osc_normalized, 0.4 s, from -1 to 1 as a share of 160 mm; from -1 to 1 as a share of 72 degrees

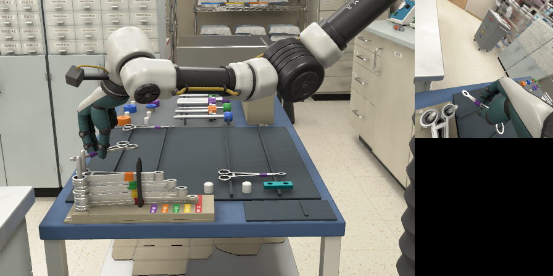R 471 -596 94, -1 1 -100, 1 -100 -1, 6, tips 15 36 124, 24 56 126, 6 57 126, -10 42 57, -21 41 52. Base. Camera 986 246 426, -66 -69 -31, -72 69 -1

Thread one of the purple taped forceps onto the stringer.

[0.073, -0.049, 0.188, 0.000, -0.003, 0.455, 1.00, 0.000, 0.000, 0.000, 0.000, 0.000, 0.000, 0.000, 0.000, 0.000, 0.000, 0.000, 0.000, -0.005, 0.010, -0.010, 0.000, 0.000, 0.000]
